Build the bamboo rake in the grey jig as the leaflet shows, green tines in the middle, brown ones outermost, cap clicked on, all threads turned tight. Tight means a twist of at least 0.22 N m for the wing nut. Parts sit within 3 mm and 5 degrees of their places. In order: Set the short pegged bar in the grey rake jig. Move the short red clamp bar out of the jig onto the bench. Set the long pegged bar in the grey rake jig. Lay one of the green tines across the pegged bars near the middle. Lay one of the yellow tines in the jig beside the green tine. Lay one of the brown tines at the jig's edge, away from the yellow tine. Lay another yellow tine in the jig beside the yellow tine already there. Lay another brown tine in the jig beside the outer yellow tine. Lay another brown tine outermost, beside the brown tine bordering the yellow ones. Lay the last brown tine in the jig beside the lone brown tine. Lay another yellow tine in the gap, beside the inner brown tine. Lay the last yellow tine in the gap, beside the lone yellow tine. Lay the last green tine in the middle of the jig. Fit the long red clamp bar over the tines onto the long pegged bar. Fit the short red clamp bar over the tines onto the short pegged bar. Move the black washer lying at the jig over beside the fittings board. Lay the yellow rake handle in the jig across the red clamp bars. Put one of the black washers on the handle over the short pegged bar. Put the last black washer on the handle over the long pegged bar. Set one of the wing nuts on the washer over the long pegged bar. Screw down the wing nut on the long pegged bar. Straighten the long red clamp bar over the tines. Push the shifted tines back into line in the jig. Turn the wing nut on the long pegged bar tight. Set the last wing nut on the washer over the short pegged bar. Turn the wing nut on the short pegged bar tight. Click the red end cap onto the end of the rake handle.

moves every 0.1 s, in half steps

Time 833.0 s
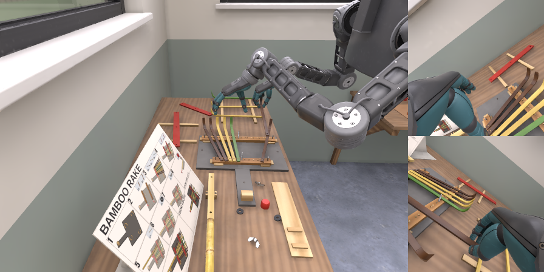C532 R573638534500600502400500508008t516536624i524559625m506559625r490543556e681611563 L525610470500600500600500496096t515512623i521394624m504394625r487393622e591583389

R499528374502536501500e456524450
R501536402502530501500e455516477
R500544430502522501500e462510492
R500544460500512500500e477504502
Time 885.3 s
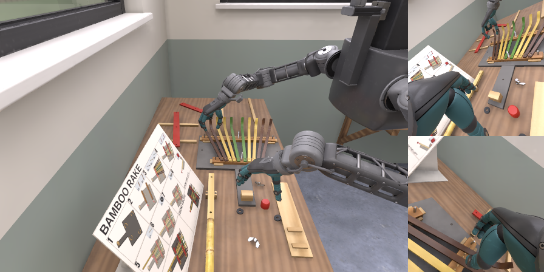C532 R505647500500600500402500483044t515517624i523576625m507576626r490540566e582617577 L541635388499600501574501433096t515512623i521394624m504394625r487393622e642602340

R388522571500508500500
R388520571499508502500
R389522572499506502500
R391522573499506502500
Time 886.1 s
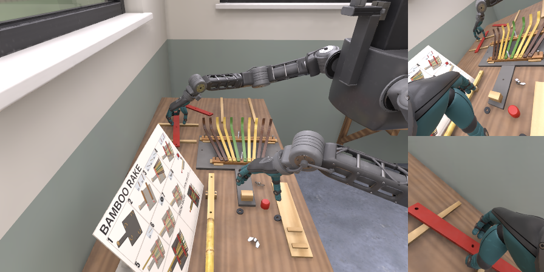C532 R465656527500600499400500491044t515517624i523576625m507576626r490540566e573611565 L541635388499600501574501433096t515512623i521394624m504394625r487393622e641602340

R487510509
hold
hold
R501500498
R501502498
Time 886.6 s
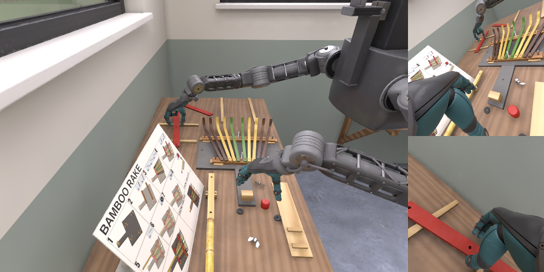C532 R463657528500600500400500491044t515517624i523576625m507576626r490540566e572611563 L541635388499600501574501433096t515512623i521394624m504394625r487393622e641602340

R501510498
R500520500
R500526500
R499524497500502500500t500506500i500496500m500494500
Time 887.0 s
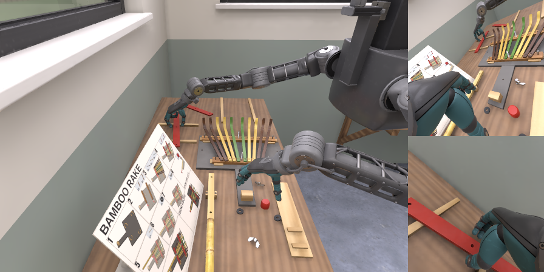C532 R463661528500600500400500491044t515517624i523576625m507576626r490540566e573612562 L541635388499600501574501433096t515512623i521394624m504394625r487393622e641602340

R499516497
Rt500505500i500496501m500494500
Rt500504500i500496501m500494500
Rt500504500i500495500m500494500
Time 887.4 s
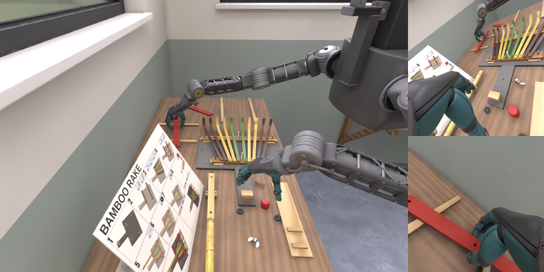C532 R463663527500600500400500492032t515523624i523571626m507569626r490540566e573612562 L541635388499600501574501433096t515512623i521394624m504394625r487393622e641602340

Rt500499500i500493500m500499500
Ri500493500
Rt500503500i500499500m499497499
Rt501512498i500498499m499494498r500500499
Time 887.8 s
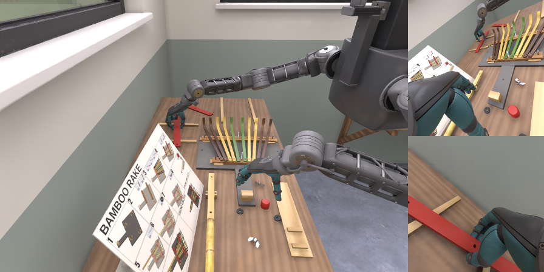C532 R463663527500600500400500492030t515522625i523566626m506567626r490540566e573612562 L541635388499600501574501433096t515512623i521394624m504394625r487393622e641602340

Rt502518496i499495498m500492497r500500497
Rt502520495i499492498m500491497
Rm500490497r500500497
Rt501519495i499491497r500500497
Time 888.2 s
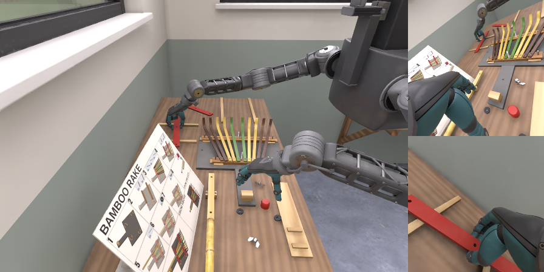C532 R463663527500600500400500492027t515525625i523567626m507567626r490540563e573612562 L541635388499600501574501433096t515512623i521394624m504394625r487393622e642602340

hold
Rm499490496r500500497
hold
Rr500501497
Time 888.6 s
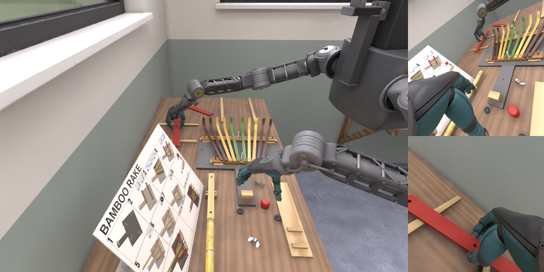C532 R463663528500600500400500492027t515524625i523566625m506566625r490540559e573612562 L541635388499600501574501433096t515512623i521394624m504394625r487393622e642602340

hold
R500498500
R500488500r500501498
R500476500
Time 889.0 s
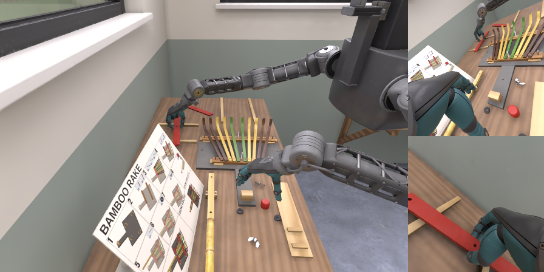C532 R463661527500600500400500492027t515524625i523566625m506566625r490542557e573612562 L541635388499600501574501433096t515512623i521394624m504394625r487393622e641602340

R500458500e495480511
R503444499500496500500
R520428492500488500500
R541426485501478498500
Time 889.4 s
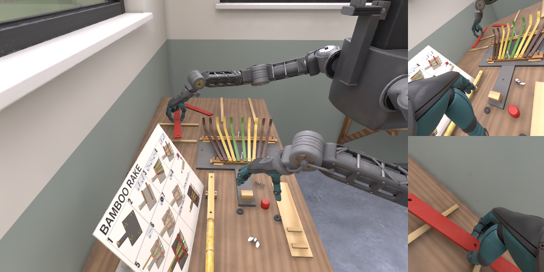C532 R466649526500600500401500487027t515524625i523566625m506566625r490542556e573609566 L541635388499600501574501433096t515512623i521394624m504394625r487393622e642601340

R572436474501462498500
R594456465500450500500
R613478459498440499500
R621492456499436497500e542510564
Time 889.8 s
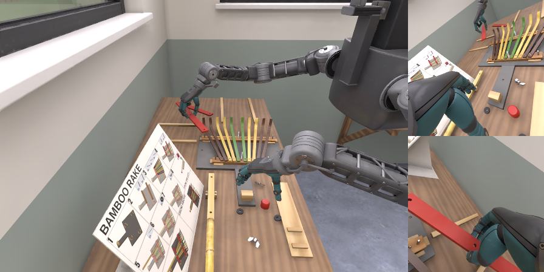C532 R485641519499600500412500453027t515524625i523566625m506566625r490542556e579610578 L541635388499600501574501433096t515512623i521394624m504394625r487393622e642601340

R622498454499434497500
R622500454499434497500
R622502454499434497500
R622502454499434497500
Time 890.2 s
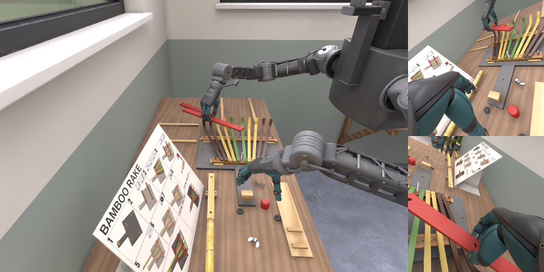C532 R510641509500600501442500419027t515524625i523566625m506566625r490542556e587612588 L541635388499600501574501433096t515512623i521394624m504394625r487393622e642601340

R619502455499434497500
R614502457498436499500
R603504461498444499500
R587506466499454497500
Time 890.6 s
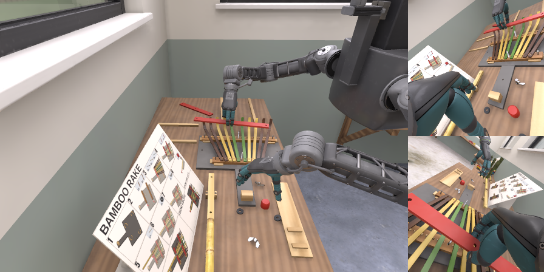C532 R532641501499600500480500402027t515524625i523566625m506566625r490542556e590614591 L541635388499600501574501433096t515512623i521394624m504394625r487393622e642601340

R565514475501464498500
R542520483500476500500
R522526493500488500500
R508526497499496497500
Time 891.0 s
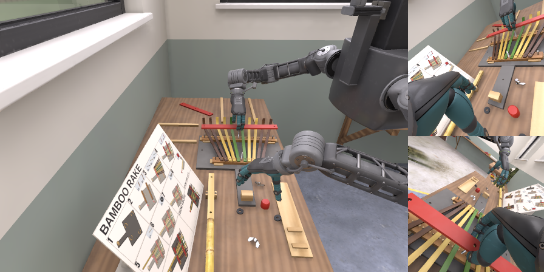C532 R540646498499600501495500400027t515524625i523566625m506566625r490542556e592616591 L541635388499600501574501433096t515512623i521394624m504394625r487393622e642601340

hold
R498504499
hold
R500500500
hold
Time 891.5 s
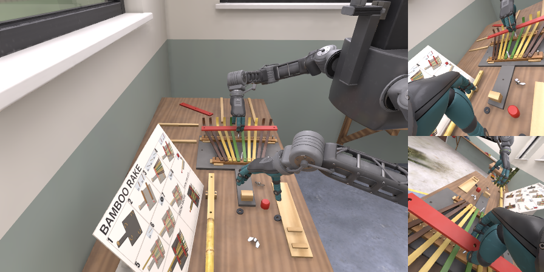C532 R540647498500600500495500400027t515524625i523566625m506566625r490542556e592616591 L541635388499600501574501433096t515512623i521394624m504394625r487393622e642601340

R501504498501498503500
R501508498502498505500t500519495i499492498r500501500e502496505
R503510499501498507500
R502512501500498504500
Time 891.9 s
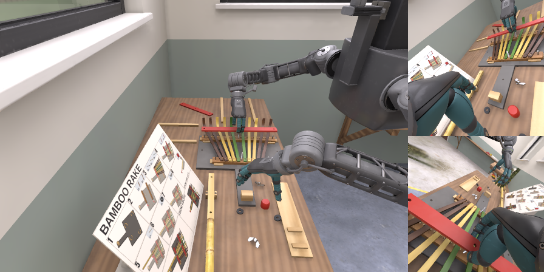C532 R540648497497600501496501400027t515524625i523566625m506566625r490543556e592616591 L541635388499600501574501433096t515512623i521394624m504394625r487393622e642601340

R500514500
R498512499
R500506500
hold
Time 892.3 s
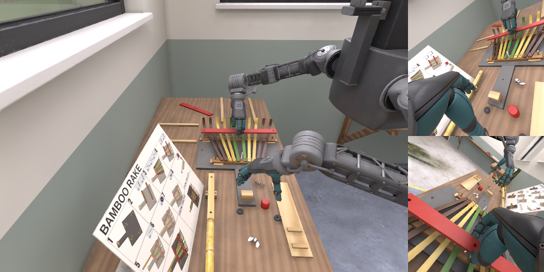C532 R540651497497600501497500400027t514524625i523566625m506566625r490543556e593617591 L541635388499600501574501433096t515512623i521394624m504394625r487393622e642601340

hold
R500500500
hold
R500506500
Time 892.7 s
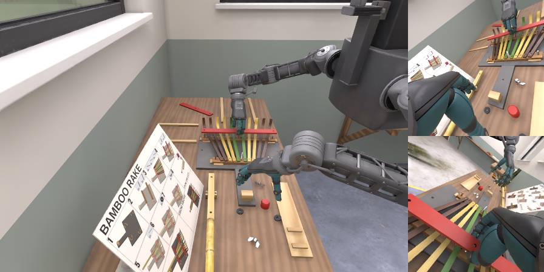C532 R540651497497600501497501400027t514524625i523566625m506566625r490543556e593617591 L541635388499600501574501433096t515512623i521394624m504394625r487393622e642601340

R500510500500502500500
R500514500
R500512500498502499500
R500512500
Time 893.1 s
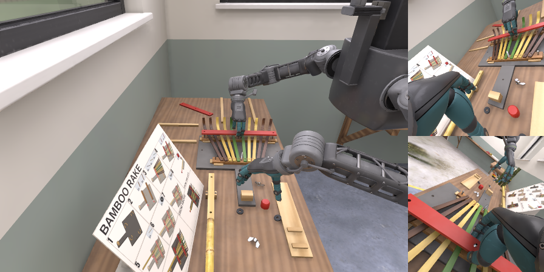C532 R540653497497600500496500400027t514524625i523566625m506566625r490543556e594618592 L541635388499600501574501433096t515512623i521394624m504394625r487393622e642601340

R500510500
R500512500
R500510500
R500506500
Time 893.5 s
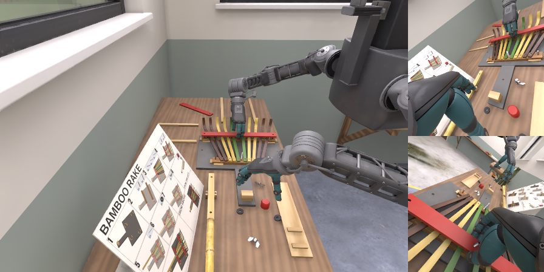C532 R540656497497600500495500400027t514524625i523566625m506566625r490543556e594618592 L541635388499600501574501433096t515512623i521394624m504394625r487393622e642601340

hold
hold
R500504500
R500508500
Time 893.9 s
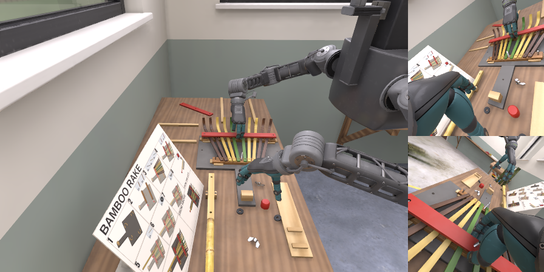C532 R540656497497600500495500400027t514524625i523566625m506566625r490543556e594619592 L541635388499600501574501433096t515512623i521394624m504394625r487393622e642601340

R500510500
R500508500t501515497i499494499m500493498
R500506500t500505499i500498499m500497499
Rt500499500i500501500m500501500
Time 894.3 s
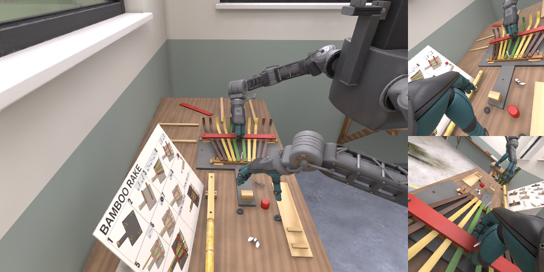C532 R540658497497600500495500400028t515524625i523567625m506567626r490543556e595619591 L541635388499600501574501433096t515512623i521394624m504394625r487393622e642601340

Rt500497500i500503500m500503500
Rt500495500i500505500m500505500
Rt500495500i500507500m500507500r500498504
Rt500498500m500505500r500499505
